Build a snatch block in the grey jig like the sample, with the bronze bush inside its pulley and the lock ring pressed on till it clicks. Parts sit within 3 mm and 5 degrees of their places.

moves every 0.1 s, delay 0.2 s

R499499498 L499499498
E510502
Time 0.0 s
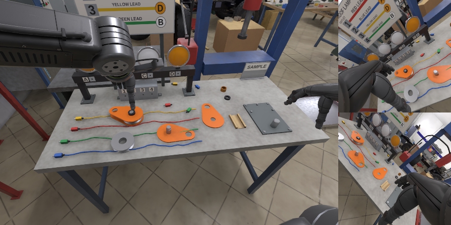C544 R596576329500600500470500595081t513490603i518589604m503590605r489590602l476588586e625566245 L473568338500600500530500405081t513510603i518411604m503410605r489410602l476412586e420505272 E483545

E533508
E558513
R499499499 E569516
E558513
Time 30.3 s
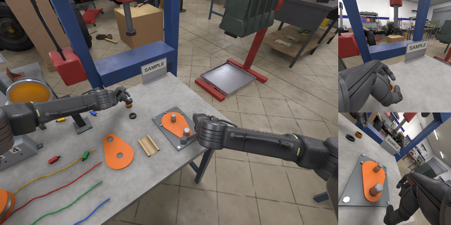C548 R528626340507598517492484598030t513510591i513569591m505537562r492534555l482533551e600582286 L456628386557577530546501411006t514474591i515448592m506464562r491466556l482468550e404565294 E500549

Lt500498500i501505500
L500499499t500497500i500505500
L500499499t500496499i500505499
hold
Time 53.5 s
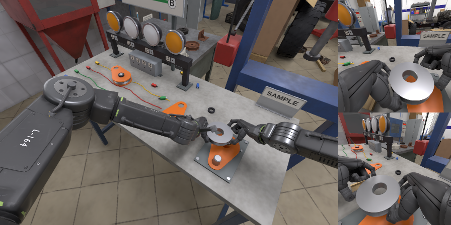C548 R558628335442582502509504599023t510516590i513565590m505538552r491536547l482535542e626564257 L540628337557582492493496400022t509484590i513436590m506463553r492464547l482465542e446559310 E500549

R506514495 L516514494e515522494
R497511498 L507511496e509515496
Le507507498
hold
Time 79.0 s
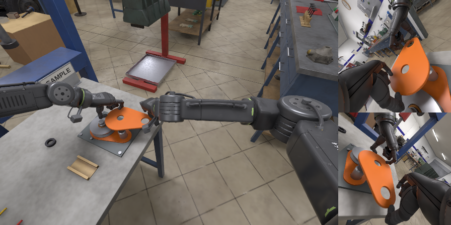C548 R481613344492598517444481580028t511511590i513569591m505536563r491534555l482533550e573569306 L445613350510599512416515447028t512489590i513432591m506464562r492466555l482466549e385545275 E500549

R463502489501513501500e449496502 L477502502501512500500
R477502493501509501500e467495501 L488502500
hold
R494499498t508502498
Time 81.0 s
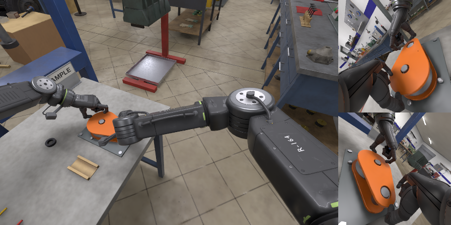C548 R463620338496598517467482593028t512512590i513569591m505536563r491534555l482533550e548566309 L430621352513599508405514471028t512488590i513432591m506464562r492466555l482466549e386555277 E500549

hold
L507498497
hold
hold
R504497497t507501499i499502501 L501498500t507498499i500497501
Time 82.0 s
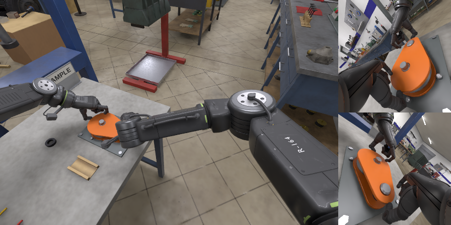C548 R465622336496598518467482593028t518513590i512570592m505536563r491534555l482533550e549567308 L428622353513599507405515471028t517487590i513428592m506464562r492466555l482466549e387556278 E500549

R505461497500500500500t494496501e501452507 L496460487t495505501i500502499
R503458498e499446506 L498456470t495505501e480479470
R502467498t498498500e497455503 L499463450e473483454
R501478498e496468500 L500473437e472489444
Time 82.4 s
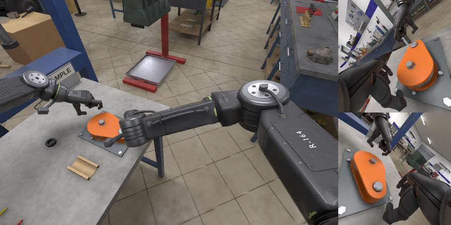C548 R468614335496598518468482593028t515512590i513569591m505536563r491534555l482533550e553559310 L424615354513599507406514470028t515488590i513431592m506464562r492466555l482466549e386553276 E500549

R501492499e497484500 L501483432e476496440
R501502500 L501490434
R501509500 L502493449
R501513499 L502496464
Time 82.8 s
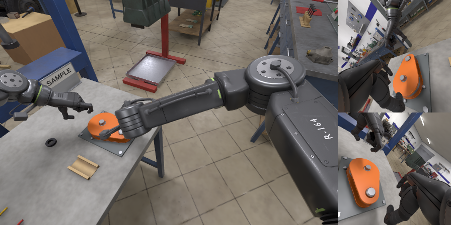C548 R469606335496598518468482593030t513510591i513569591m505536563r491534555l482533550e552547311 L424605338512599508406514470030t513490591i513431591m506464562r492466555l482466549e377549260 E500549

R502511499
L501499491
hold
hold
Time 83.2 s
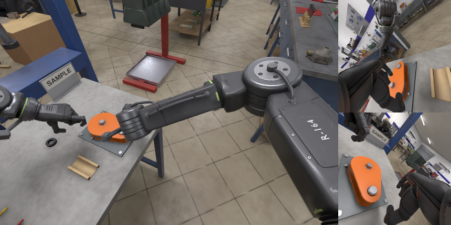C548 R469610335496598517468482593030t513510591i513569591m505536563r491534555l482533550e552549311 L424604324512599508406514470030t513490591i513431591m506464562r492466555l482466549e374550247 E500549

L501499498
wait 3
R502499500 L503499499
R503499500
hold
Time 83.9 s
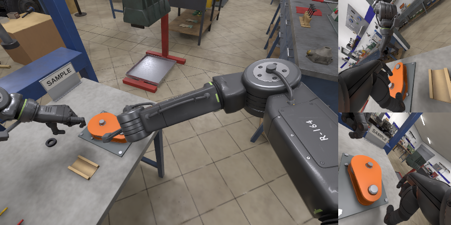C548 R469610335496598517468482593030t513510591i513569591m505536563r491534555l482533550e552550311 L424604323512599507406514470030t513490591i513431591m506464562r492466555l482466549e374550246 E500549

hold
hold
hold
B499500506
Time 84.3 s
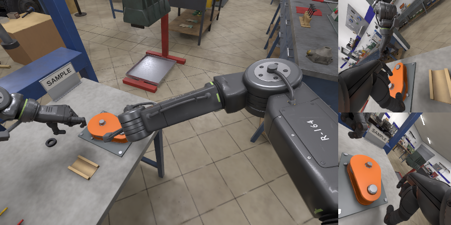C548 R469610335496598517468482593030t513510591i513569591m505536563r491534555l482533550e552550311 L424604323512599507406514470030t513490591i513431591m506464562r492466555l482466549e374550247 E500549

B498499521
B497497539
B496496555
B494496564
B494496566
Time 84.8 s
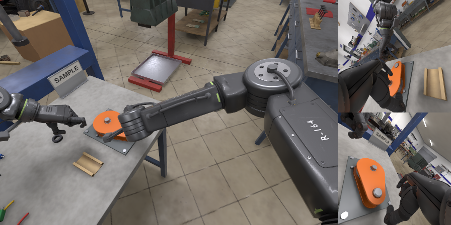C548 R469610335496598517468482593030t513510591i513569591m505536563r491534555l482533550e552549311 L424604323512599507406514470030t513490591i513431591m506464562r492466555l482466549e373550246 E500549

B495496561
B496497550
B497498533
hold
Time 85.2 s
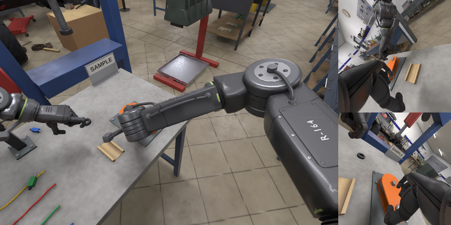C548 R470610335496598518468482593030t513510591i513569591m505536563r491534555l482533550e553550312 L424604323513599508406514470030t513490591i513431591m506464562r492466555l482466549e374550247 E500549

hold
hold
hold
hold
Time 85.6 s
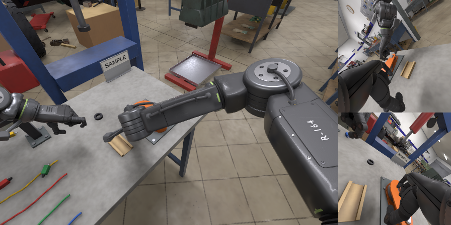C548 R470610335496598518468482593030t513510591i513569591m505536563r491534555l482533550e552550311 L424604323513599507406514470030t513490591i513431591m506464562r492466555l482466549e374550247 E500549

R501499498 L501499499
R504499498 L501501503500497500500
R508499497 L501504508499493501500
R514499494499499500500 L501508514498487501500
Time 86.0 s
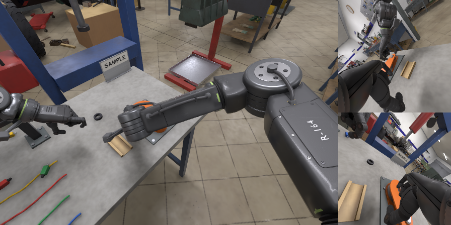C548 R469610335496598518468482593030t513510591i513569591m505536563r491534555l482533550e552550311 L424604323512599507406514470030t513490591i513431591m506464562r492466555l482466549e374550247 E500549

R519499492 L502511520498482501500
R523500490498499499500 L502513525498478502500
R525500489498499499500 L502514528498476502500
R525500489497499499500e522494498 L501515530498475502500
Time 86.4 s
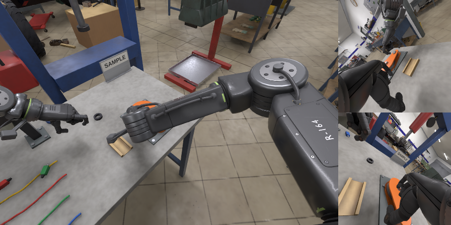C548 R473610334496598517467483593030t513510591i513569591m505536563r491534555l482533550e556549311 L424606327511599507410513459030t513490591i513431591m506464562r492466555l482466549e374550249 E500549

R526499489497498499500e521487497 L501516530498474502500
R526499489e519481497 L501516530497474502500e508498525
R526500489498498499500e518483496 L502515531498474502500
R526498489498499499500e520488496 L501514531498474502500
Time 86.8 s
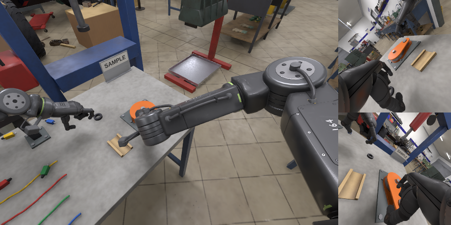C548 R480610331496599514466485593030t513510591i513569591m505536563r491534555l482533550e563548311 L424611337507600506423509436030t513490591i513431591m506464562r492466555l482466549e375550255 E500549

R527500489497499499500e522493495 L502516531498474502500
R526499489e524495495 L501515530498474502500
R526500489497499499500e523496494 L502515530498475502500
R524500490e522496494 L501514528498476502500
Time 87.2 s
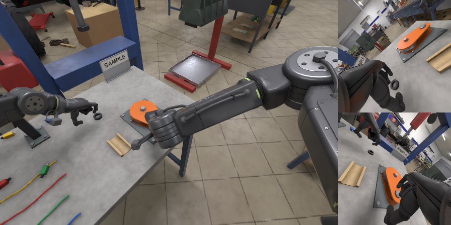C548 R489610327497599512464487592030t513510591i513569591m505536563r491534555l482533550e570543310 L424616347504600503445505417030t513490591i513431591m506464562r492466555l482466549e378549263 E500549

R522500490498499499500 L501513526498478502500
R517499492 L501510520499482502500
R513499494499499500500 L501507515499487502500
hold
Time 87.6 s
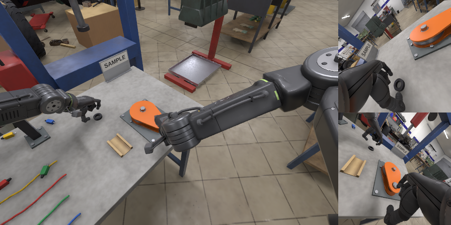C548 R496610324497599510463490592030t513510591i513569591m505536563r491534555l482533550e577542307 L424622356502600501469501405030t513490591i513431591m506464562r492466555l482466549e383549273 E500549

L501501504500496501500
hold
hold
hold
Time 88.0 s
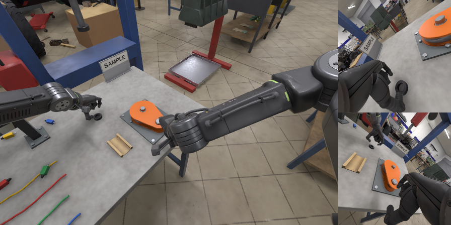C548 R499610323497600509462491592030t513510591i513569591m505536563r491534555l482533550e580541306 L424624360500600500479500402030t513490591i513431591m506464562r492466555l482466549e385550277 E500549

hold
L500506498t500499500i500501500l501501501
L500513497t500496499i500504499m500500499r500500499l501501500
L500519497t501495500i501505500m500500501r500500501l500501501
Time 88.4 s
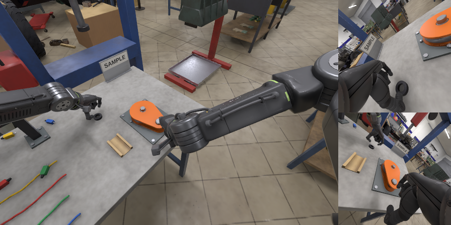C548 R499610323497600509462491592030t513510591i513569591m505536563r491534555l482533550e580541306 L424624360500600500480500402030t513490591i513431591m506464562r492466555l482466549e386550277 E500549

L500519497t501495500i501505500r500500501
L501514498i501505500
L501508499i500505500
L501503499t500498500i500505500r500500499
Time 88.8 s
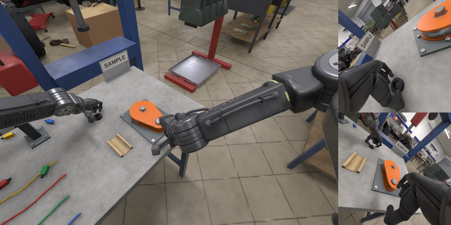C548 R499610323497600509462491592030t513510591i513569591m505536563r491534555l482533550e580541306 L424630360500600500480500402022t513485590i514437591m506464563r492466556l482468550e386552278 E500549

Li500499500
Lt500501500i500501500
Lt500498499i501504499m500500498r500500499l501499499
L501500499m500500497r500500498l501499498
Lt500496499i500505499
L501497499i500505499m500500498r500500498l500500498
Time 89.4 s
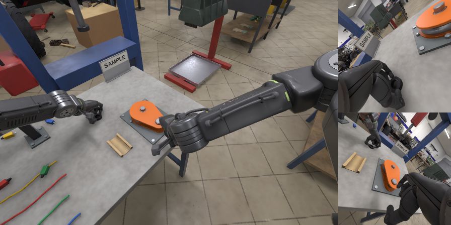C548 R499610323497600509462491592030t513510591i513569591m505536563r491534555l482533550e580541306 L423631360500600500480500402019t513484590i514440591m506464562r492466555l482467550e386553278 E500549

L501493499m500500498l500500498
L502484499t500497499r500499498
L504474499i501506499
R501499498 L512464499500502500500t500495499i501507498m500500498e498485499
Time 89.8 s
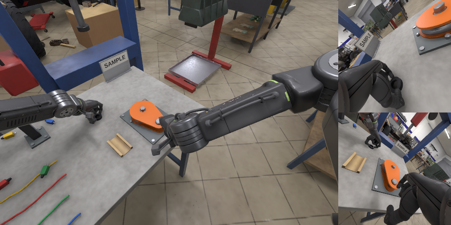C548 R499610323497600509462491592030t513510591i513569591m505536563r491534555l482533550e580541306 L423631360500600500480500402018t514483591i514440591m506464559r492466553l482467548e386553278 E500549

L522459499500504500500t500494498i501508497r500500498l500499499e503482504
L538463500500506500500
L552473501500508500500t501492498i502510497m500499498r500499498l500499498
L562484501500509500500
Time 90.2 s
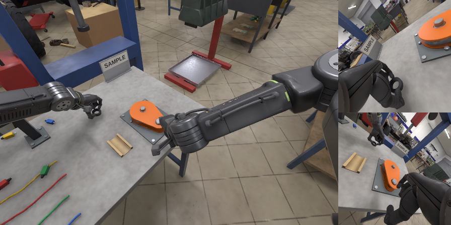C548 R499610323497600509462491592030t513510591i513569591m505536563r491534555l482533550e580541306 L425623360500600500479500402018t514483591i514441592m506464557r492465551l482467547e386549277 E500549

L568492502500510500500t501490497i502511496m500499498r500499498
L571496501500510500500e531498534
L571499501500510500500t500489496i501512495m500500498l500500499e535498535
L568499501501510500500
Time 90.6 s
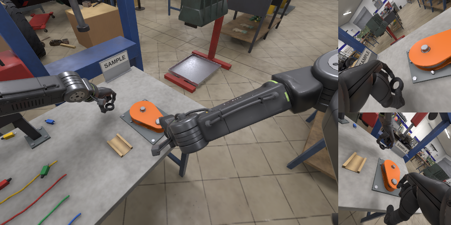C548 R499610323497600509462491592030t513510591i513569591m505536563r491534555l482533550e580542306 L444615361500600500470500405019t514483591i515441592m506462555r492464549l482465545e391547284 E500549

L562500500501509500500
L548502500500507499500
L532505499500505499500
L517505499
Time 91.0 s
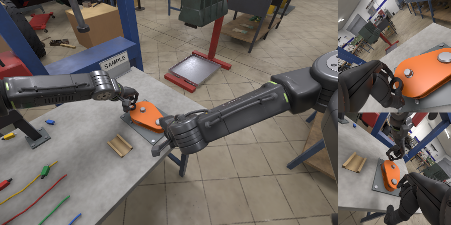C548 R499611323497600509462491592030t513510591i513569591m505536563r491534555l482533550e580542306 L466615361499600500459500409019t514483591i514441592m506462553r492464548l482465544e401547294 E500549

Lr499499499l500499499
hold
hold
hold
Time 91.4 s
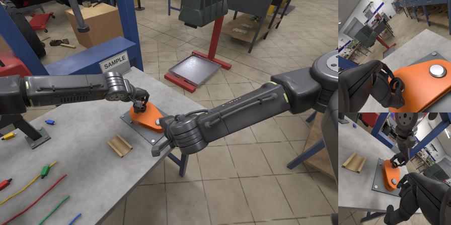C548 R499611323497600509462491592030t513510591i513569591m505536563r491534555l482533550e580542306 L474617362500600500456500410019t514483591i514441592m506463553r492464548l482465543e406549297 E500549

hold
hold
L499499499
hold
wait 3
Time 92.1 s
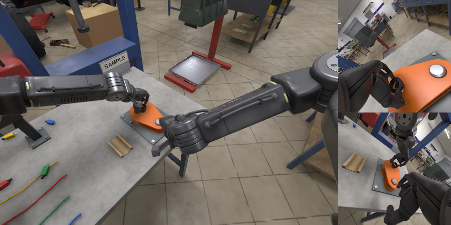C548 R499611323497600509462491592030t513510591i513569591m505536563r491534555l482533550e580542306 L474617362500600500456500410019t514483591i514441592m506463553r491464547l481464543e406549297 E500549

Lt500484494i503516492
Lt500482493i503518491
L500499499499500499500t501481492i504519490
L500499499499500498500t501481492
L500499499498500498500
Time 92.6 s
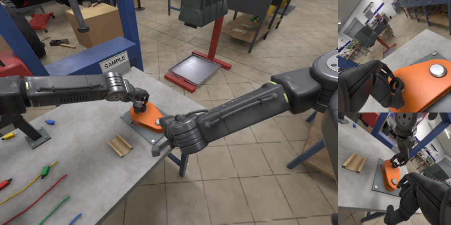C548 R499611323497600509462491592030t513510591i513569591m505536563r491534555l482533550e580542306 L474617362500600500456500410019t514483592i514441592m506463553r491464547l481464543e406549297 E500549

L500499499498500498500
L500499499498500498500
L500499499499500498500
L500499499499500498500
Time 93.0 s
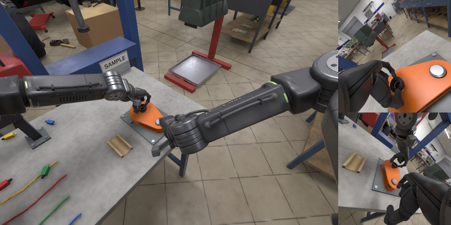C548 R499611323497600509462491592030t513510591i513569591m505536563r491534555l482533550e580542306 L474617362503600498456499410018t513483591i520442593m506463553r491464547l481464543e406549297 E500549

L500499499499500498500
L501499499499500498500t503481492
L501500499498500498500
L500500499498500498500
